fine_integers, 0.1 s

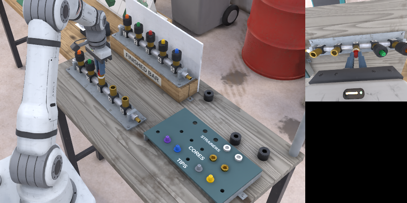R 452 370 123, 0 0 -100, -7 100 0, 12. Base. Camera -29 -668 1048, 41 59 -70, 82 -58 -1
45163,37033,12282,1021,-31354,24,1249,0,0,0

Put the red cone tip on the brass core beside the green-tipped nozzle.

45172,37036,12157,1025,-31343,7,2275,21,2,0
